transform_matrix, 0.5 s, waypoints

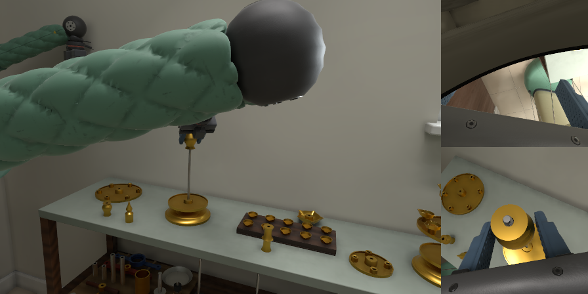R 732 -56 273, 24 67 -70, 94 -34 0, 50. L 562 521 431, 0 0 -100, 0 -100 0, 110. Base. Camera 150 -852 500, 65 72 -24, 75 -66 6
right matrix: 0.238 0.941 0.240 0.732 0.663 -0.338 0.668 -0.056 0.710 0.000 -0.705 0.273; gripper: 0.050
left matrix: 1.000 0.001 -0.003 0.562 0.001 -1.000 0.001 0.521 -0.003 -0.001 -1.000 0.431; gripper: 0.110
base: 0.000 0.000 0.000

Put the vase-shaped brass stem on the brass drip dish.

right matrix: 0.237 0.941 0.241 0.732 0.663 -0.338 0.668 -0.056 0.710 0.002 -0.704 0.152; gripper: 0.040
left matrix: 1.000 0.000 -0.002 0.562 0.000 -1.000 0.000 0.521 -0.002 0.000 -1.000 0.431
